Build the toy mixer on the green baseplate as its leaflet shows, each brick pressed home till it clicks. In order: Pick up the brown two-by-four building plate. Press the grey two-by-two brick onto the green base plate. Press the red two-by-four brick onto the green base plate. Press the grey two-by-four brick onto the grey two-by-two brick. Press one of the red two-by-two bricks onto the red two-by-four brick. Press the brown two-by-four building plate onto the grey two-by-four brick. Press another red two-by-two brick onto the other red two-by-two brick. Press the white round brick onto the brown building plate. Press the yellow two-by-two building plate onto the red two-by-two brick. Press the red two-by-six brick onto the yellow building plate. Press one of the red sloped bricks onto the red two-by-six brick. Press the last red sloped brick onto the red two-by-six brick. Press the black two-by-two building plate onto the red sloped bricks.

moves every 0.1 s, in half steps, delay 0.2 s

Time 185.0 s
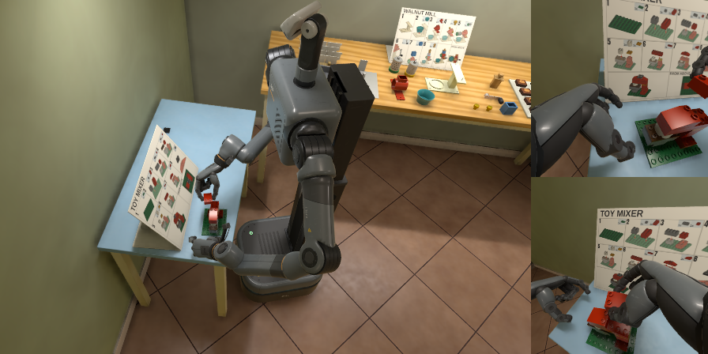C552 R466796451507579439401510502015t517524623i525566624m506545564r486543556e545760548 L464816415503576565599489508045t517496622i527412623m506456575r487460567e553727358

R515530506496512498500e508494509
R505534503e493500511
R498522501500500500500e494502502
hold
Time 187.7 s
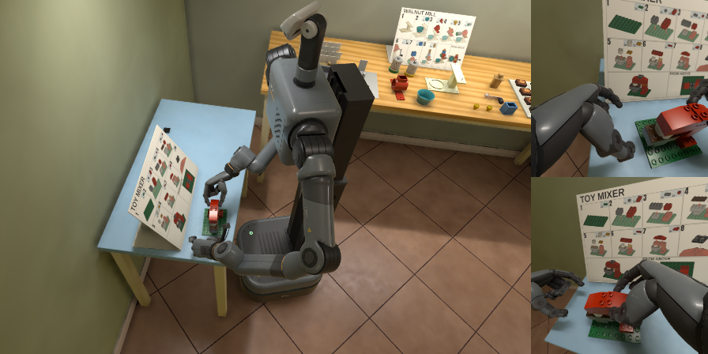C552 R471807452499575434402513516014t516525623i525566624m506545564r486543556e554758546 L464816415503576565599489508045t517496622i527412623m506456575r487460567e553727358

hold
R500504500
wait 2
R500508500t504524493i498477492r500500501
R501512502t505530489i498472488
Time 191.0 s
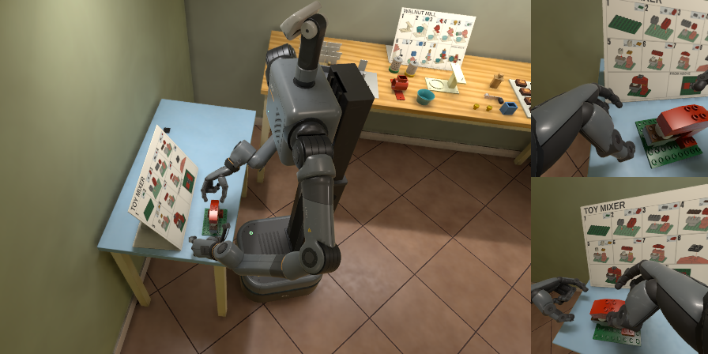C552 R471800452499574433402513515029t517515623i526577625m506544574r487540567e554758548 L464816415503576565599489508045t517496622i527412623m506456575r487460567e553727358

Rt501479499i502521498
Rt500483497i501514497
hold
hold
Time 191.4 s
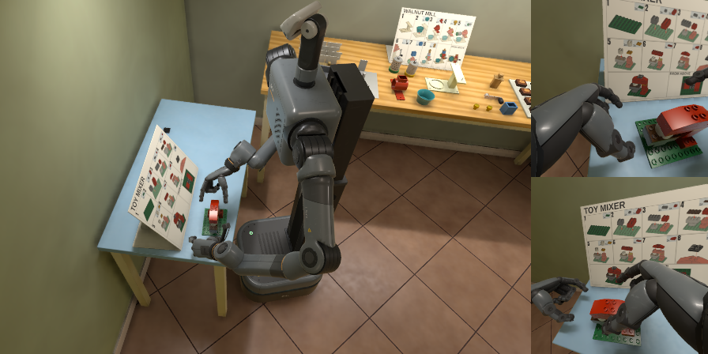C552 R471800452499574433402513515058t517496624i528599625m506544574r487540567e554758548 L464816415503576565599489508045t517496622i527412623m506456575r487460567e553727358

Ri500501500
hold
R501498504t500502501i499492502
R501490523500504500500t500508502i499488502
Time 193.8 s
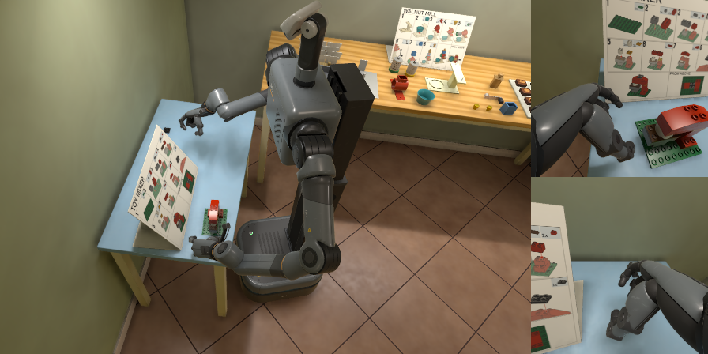C552 R437797541486593465418509557028t517515608i527577609m506544575r487540567e549747574 L464816415503576565599489508045t517496622i527412623m506456575r487460567e553727358

R429526577501484502500e433472545
R427532574501482502500e427472540
R427538569500480500500
R428550560500480500500
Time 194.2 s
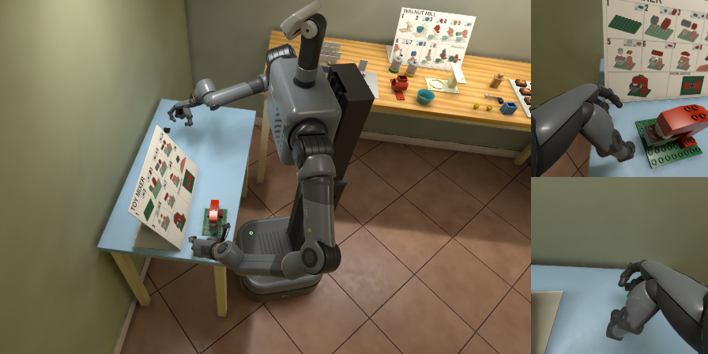C552 R422801558489592463413509549028t517515608i527577609m506544575r487540567e536742584 L464816415503576565599489508045t517496622i527412623m506456575r487460567e553727358

R430560553500478500500
R441576541500476500500
R453584531500476500500
R473576517501484502500
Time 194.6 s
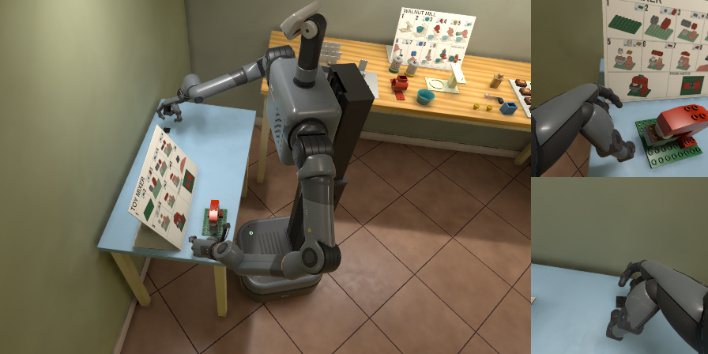C552 R407811572496592461407510534028t517515608i527577609m506544575r487540567e517737588 L464816415503576564599489508045t517496622i527412623m506456575r487460567e553727358

R487558506501490502500
R499534498
R502510499
hold
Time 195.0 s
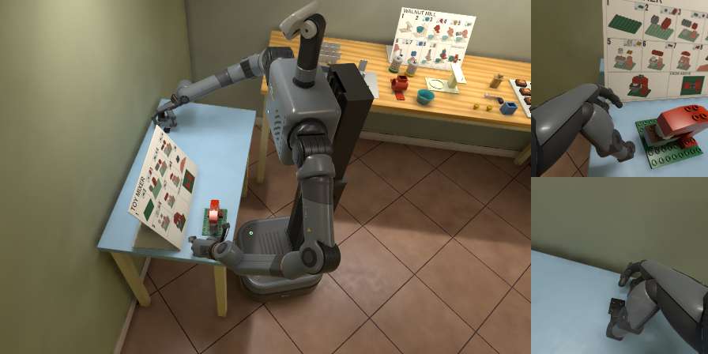C552 R400827577500592460403510522028t517515608i527577609m506544575r487540567e502737583 L464816415503576564599488508045t517496622i527412623m506456575r487460567e553727358

hold
R501516502502500499500t500503499i500497500
R504530505502502499500t500505499i500495500
R504532502502502499500t500505500i500495500
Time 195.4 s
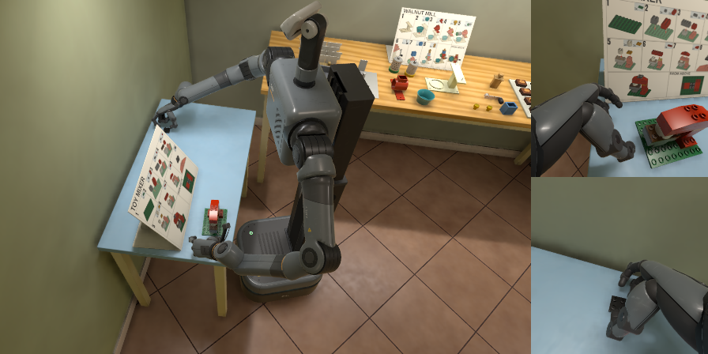C552 R400828577500592461403510521028t517515608i527577609m506544575r487540567e501738583 L464816415503576565599489508045t517496622i527412623m506456575r487460567e553727358

R501524502t500504500i500495500
R500514500i500495500
Rt500502500i500495500
R503504500t500502500i500495500
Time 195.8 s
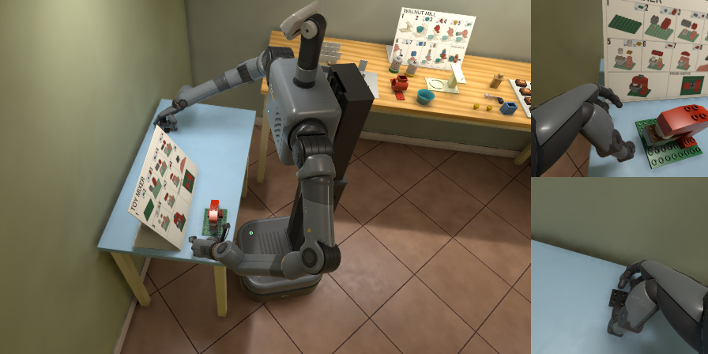C552 R401834577501592462403510522021t517521608i526571609m506544575r487540567e499740579 L464816416503576565599489508045t517496622i527412623m506456575r487460567e553727358

Rt500503500i500496500
Rt500499500i500500501
Rt500502499i500498499m500500499r500500499
Rm500500497r500500497
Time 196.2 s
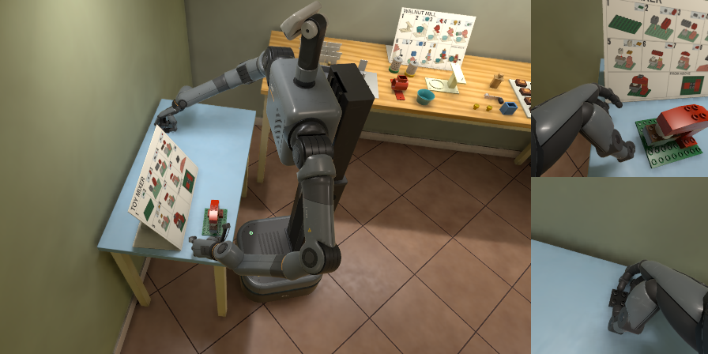C552 R401834577501592462403510522016t518522608i526566609m506544575r487540567e499740579 L464816415503576565599489508045t517496622i527412623m506456575r487460567e553727358

Rt500504499i500496499
R501500502m500500497r500500497
R500496500m500500498r500501498
R500490500m500500498
R504470499500502500500t500503499i499495498m500500498r500501498
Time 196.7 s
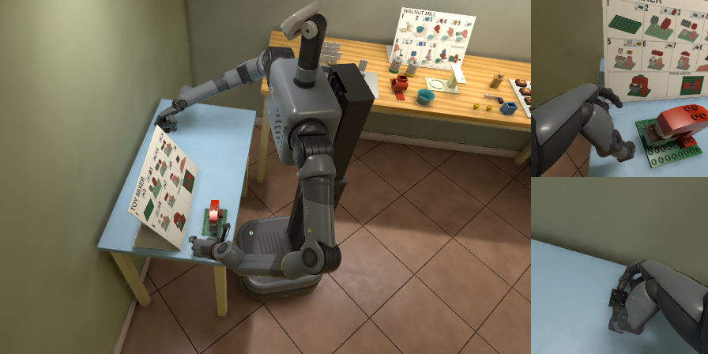C552 R401834577501592462403510522015t518524608i526566609m506544571r487540563e499740579 L464816415503576565599489508045t517496622i527412623m506456575r487460567e553727358

R512450495500504500500i499494498m500500497r500500497
R529432481500504500500t500504499m500500497r500500497
R545422470500506500500t501505498i500493497m500500497r500501497
R558426457500508500500t501506498i500492497m500500497
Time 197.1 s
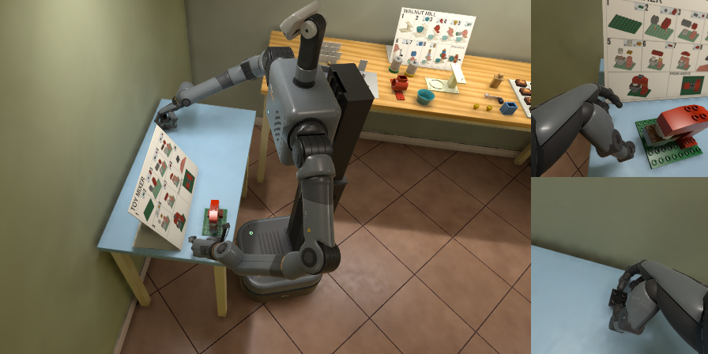C552 R402826577500593462404510524014t517524608i526566609m506544568r487541560e503738583 L464816415503576565599488508045t517496622i527412623m506456575r487460567e553727358

R566436445498506501500t501507497i499491496r500501498
R570446437497506500500t501508497m500501498
R570454431499506498500t501509497i499490496
R568460428500504500500i499490495m500501499
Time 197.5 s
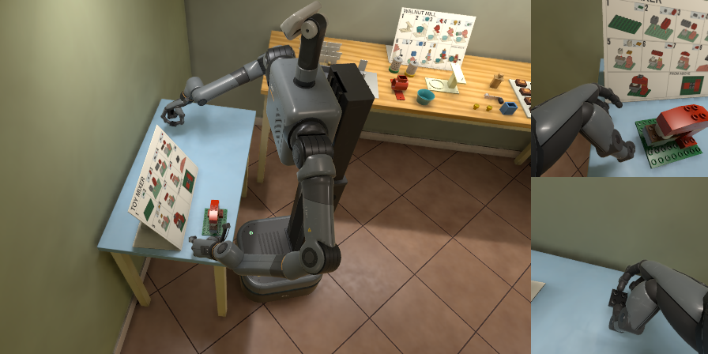C552 R415811567498593463405509529014t517524608i526566609m506544565r486543557e521735590 L464816416503576565599489508045t517496622i527412623m506456575r487460567e553727358

R567466424498504501500
R566470419
R563472416499502498500
R559476414
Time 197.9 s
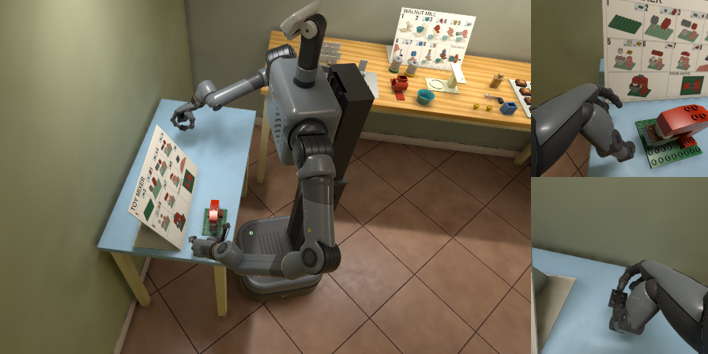C552 R429803551496593463406509533015t517524608i526566609m506545564r486543557e537738588 L464816415503576565599489508045t517496622i527412623m506456575r487460567e553727358

R556478414e540518470
R554480411498500501500e536518468
R552482410
R551484408
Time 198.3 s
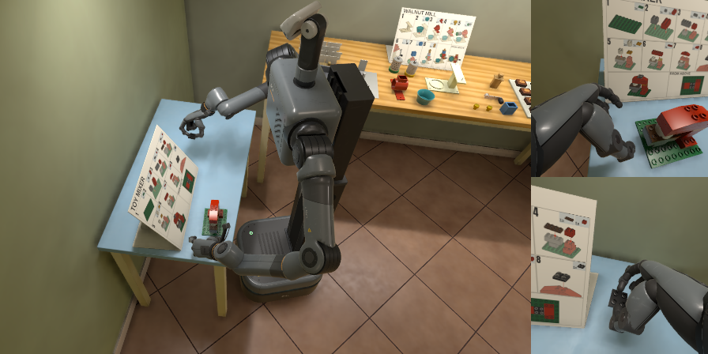C552 R442798532496593463406509533015t517524609i526566609m506545564r486543557e547742581 L464816415503576565599489508045t517496622i527412623m506456575r487460567e553727358

R547486406499496498500
R543488404
R543490404500496500500e505524459
R541492403500494500500
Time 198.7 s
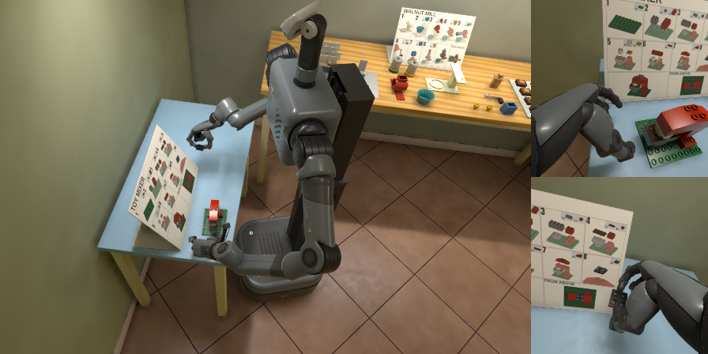C552 R452795512496593463406509532015t517524609i526566609m506545564r486543557e554747572 L464816415503576565599489508045t517496622i527412623m506456575r487460567e553727358

R539494403
R535496401497494500500
R533500399499492498500
R530502399500492500500e483524449
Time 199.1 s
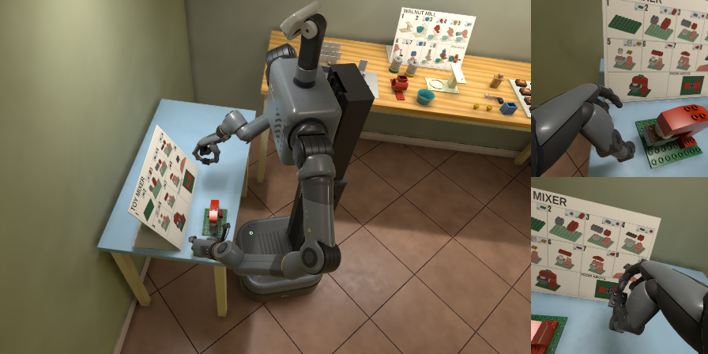C552 R461793491496593463405508530015t517524609i526566609m506545564r486543557e554753562 L464816416503576564599489508045t517496622i527412623m506456575r487460567e553727358

R528506399500492500500e479524447
R523512400497492500500e480522444
R522518398497492500500e462524454
R519528401499492498500e430524472
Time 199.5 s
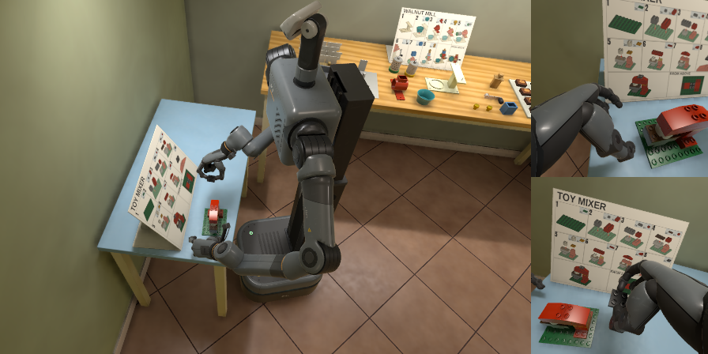C552 R467794469499593463403508524015t517524609i526566609m506545564r486543557e552758550 L464816415503576565599489508045t517496622i527412623m506456575r487460567e553727358

R515538409500492500500t502508496i499491496e409522485
R507542437500494500500t502509496i499490496e422514494
R502536467499496498500e456506497
R500520487
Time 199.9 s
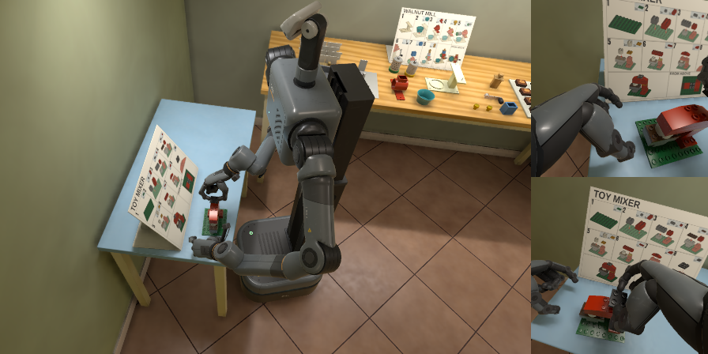C552 R471800449500593462402507519015t517524608i526566609m506545564r486543557e539763542 L464816415503576565599489508045t517496622i527412623m506456575r487460567e553727358

R502506496t501508497i499491496
Rt501504498i500494497m500500499r500500499
hold
R498500501503500500500m500500501
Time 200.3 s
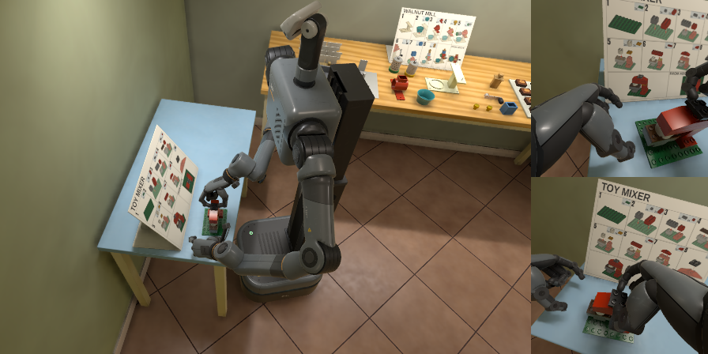C552 R471804446501592462402508518015t517525608i526566610m506545564r486543557e533764541 L464816415503576565599489508045t517496622i527412623m506456575r487460567e553727358

R497500503513498497500m500500501r500500501e472504492
R497502500523496494500e452506483
R497506500520496493500
R497508500512496495500
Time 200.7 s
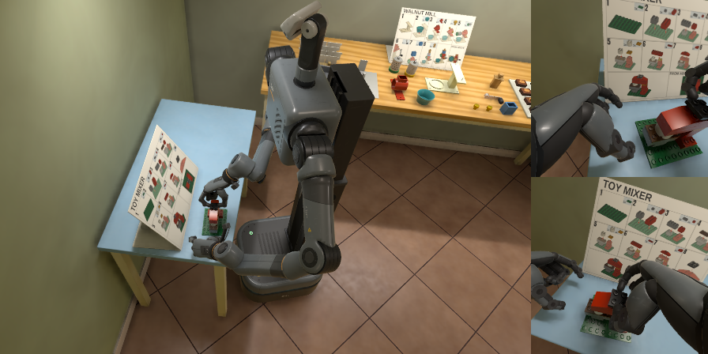C552 R471804447502595468402508517015t518524608i526566609m506545564r486543557e531764541 L464816416503576565599489508045t517496622i527412623m506456575r487460567e553727358

R500506500504498499500
hold
R501502502
R500504500
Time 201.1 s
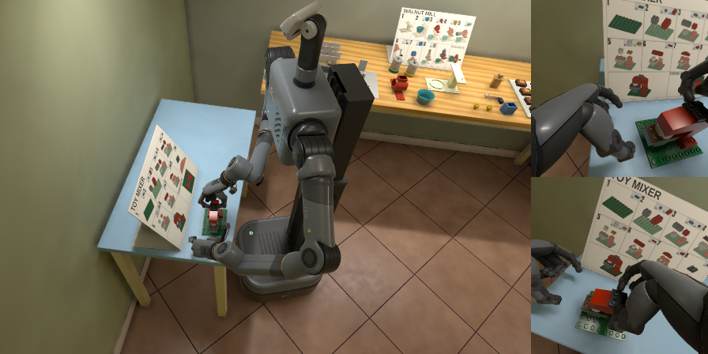C552 R471806447505597475402509516015t518524608i526566609m506545564r486543557e526765538 L464816415503576565599489508045t517496622i527412623m506456575r487460567e553727358

hold
hold
R500506500t501506498i500492497
R500510500502500499500t501508497i499491496
R501514502t501509497i499490496r500500499
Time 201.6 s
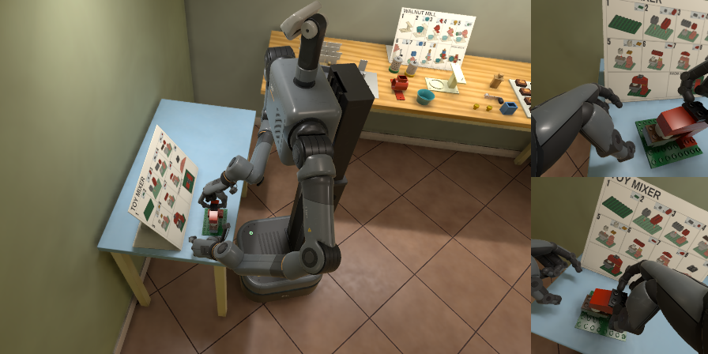C552 R471806447505597475402509516015t518524608i526566609m506545564r486543557e526765538 L464816415503576565599489508045t517496622i527412623m506456575r487460567e553727358

R501518502t501510496i499489495
R501522502i499488495m500500499
R501522504503500497500
R501522504
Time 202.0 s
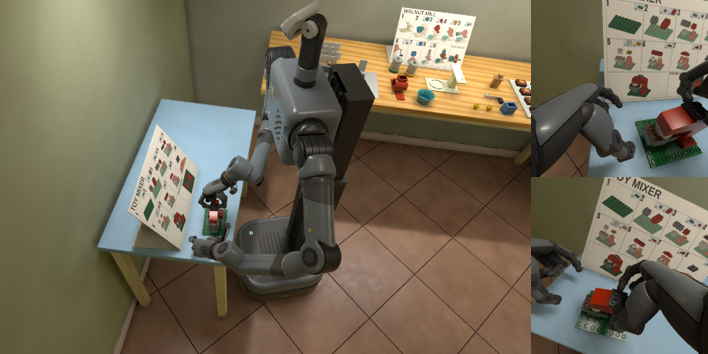C552 R471807447505597475402509516015t518524608i526566609m506545564r486543556e526765538 L464816416503576565599489508045t517496622i527412623m506456575r487460567e553727358

R501524504
R501524504
hold
hold
R500518503t500505499i499494498 L497498497
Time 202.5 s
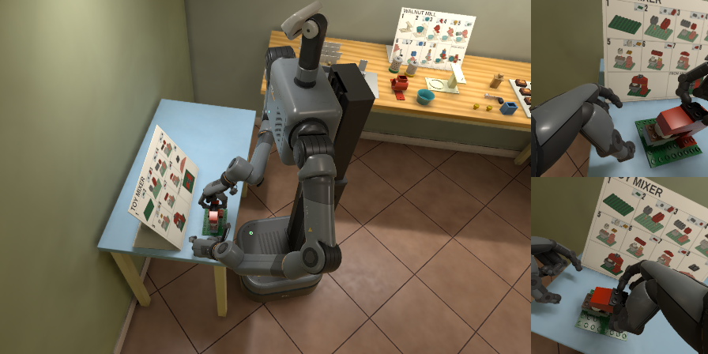C552 R471807447505597475402510516015t518525607i526567609m506545563r486543556e526765538 L464816416503576565599489508045t517496622i527412623m506456575r487460567e553727358

R501512502502500499500t500500501i500499500 L498496494
R501508502500500500500t500499500i500501500 L497494490
R503504500t500498500i500502500 L497490487
R502500499t499497500i500502500 L497486484
R500496500498500501500t500496500i500503500e495498507 L497484481
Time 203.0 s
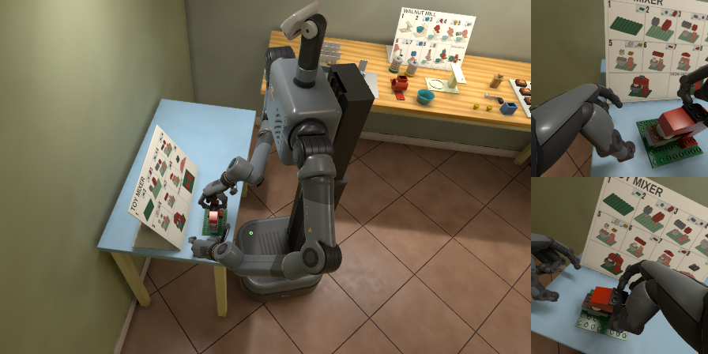C552 R471807447506597475402510516016t518524607i526568609m506545563r486543556e527765538 L464815414503576565599489508045t517496622i527412623m506456575r487460567e553726358

R501480507493498501500t500492501i501510500m500499504r500499504e498496520 L498482478
R503464519486498502500t500487509i501514507m500498507r500499505e508494535 L499480477
R503458550476498502500t499485514i501516514m500499508r500500506e526486575 L498480476
R504458580469498503500t499483514i501515514m500500506r500499505e539468616 L496480477
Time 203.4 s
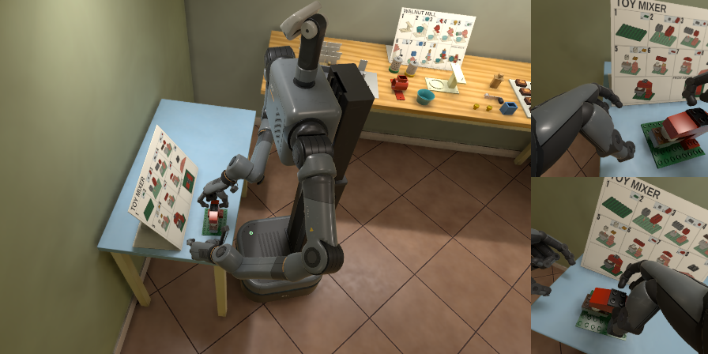C552 R471805447506596472402510515026t518517608i527575609m506544565r487542558e526765540 L463811410503576565599489508045t517496622i527412623m506456575r487460567e554723356

R505468597464496504500m500501505r500499505e547448635 L498480478e507490496
R505482600463496502500e552430634 L499482483
R505494597463496502500m500500502e551418621 L499486483
R505500590464496501500e550412601 L497490484
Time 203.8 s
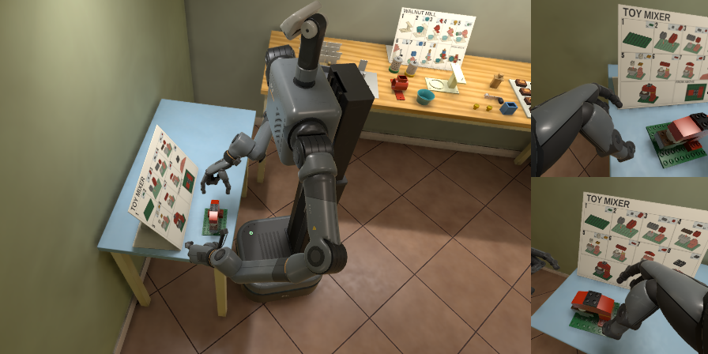C552 R472797464505587451401511510054t517499623i528593625m506544574r487541565e534758561 L463807405503576564599489508045t517496622i527412623m506456575r487460567e555719355

R505506571472498500500e541430568 L498494488
R504506549480498501500 L499496493
R502504524490500501500 L500498497
Rr500500501
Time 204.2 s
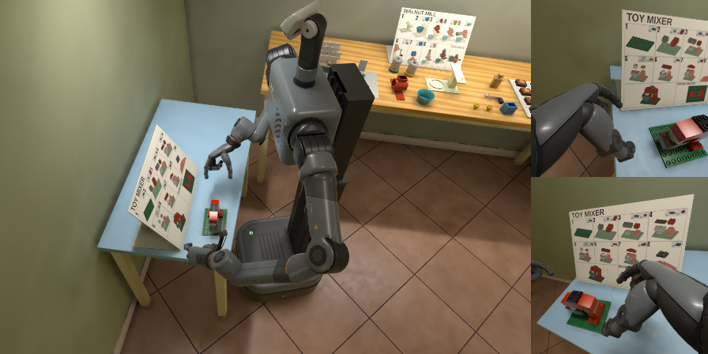C552 R473797480506573432401513505054t517498624i528593625m506544575r487541566e543741583 L463805402503576565599489508045t517496622i527412623m506456575r487460567e556718354

R500500500500500500500i500501500
hold
hold
hold
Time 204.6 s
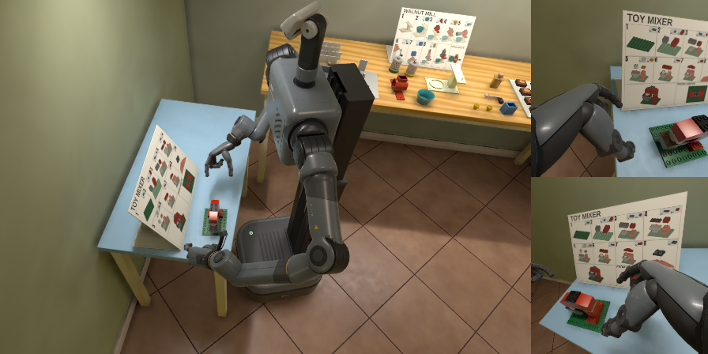C552 R473797482506571430401513504054t517498624i528594625m506544575r487541567e545738585 L463805402503576565599489508045t517496622i527412623m506456575r487460567e556717354

hold
hold
hold
hold
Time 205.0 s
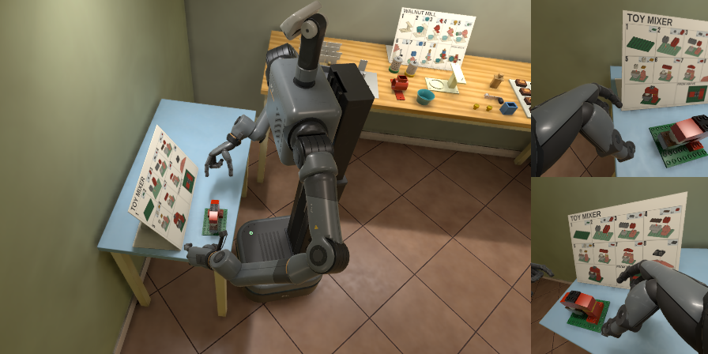C552 R473797482506571430401513504054t517498624i528594625m506544575r487541567e545738585 L463805402503576565599489508045t517496622i527412623m506456575r487460567e556717354

hold
hold
hold
hold
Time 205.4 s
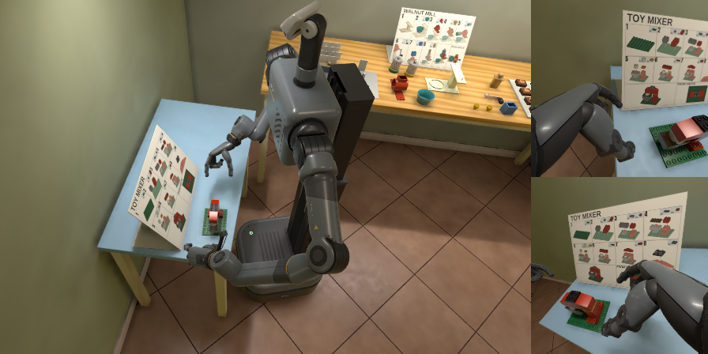C552 R473797482506571430401513504054t517498624i528594625m506544575r487541567e545738585 L463805402503576565599489508045t517496622i527412623m506456575r487460567e556717354

done
